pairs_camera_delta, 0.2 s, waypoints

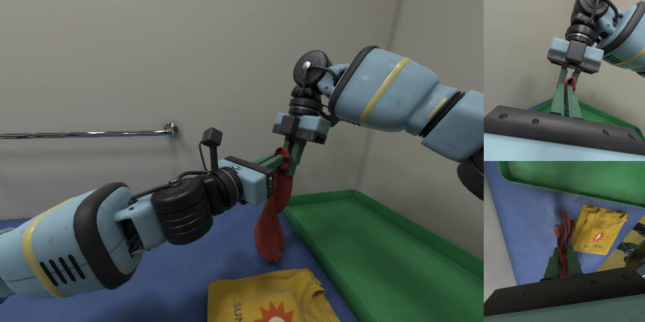R 104 18 400, -24 95 19, 56 29 -78, 12. L 71 -2 368, 73 -34 59, 67 23 -70, 4. Base. Head -8 18. Camera 374, 0 -95 -31

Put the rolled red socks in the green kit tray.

R: rotation rx=+0.1 ry=+0.0 rz=+0.1 grip=-6 | L: position x=+0 y=+0 z=+0 rotation rx=-0.1 ry=+0.0 rz=-0.1 grip=-4 | base forward=+0 left=+0 turn_left=+0.0 | head pan=+0.0 tilt=+0.5
